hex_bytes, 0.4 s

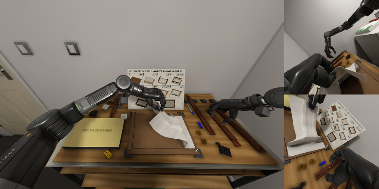R 395 386 326, 0 100 0, -57 0 82, 40, tips 15 19 125, 24 74 126, 7 75 125, -10 40 66, -22 39 60. L 97 338 344, 49 87 -7, -86 50 13, 0, tips 15 -35 123, 22 -46 123, 6 -43 123, -10 -43 56, -22 -41 51. Base. Head 0 30. Camera 531, 0 59 81, 100 0 0

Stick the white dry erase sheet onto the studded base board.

80080080080080080094A800800800800800800800800800800800800800800800822961872800800800FFF800800800800800800800800800800800800800800800800800800800800
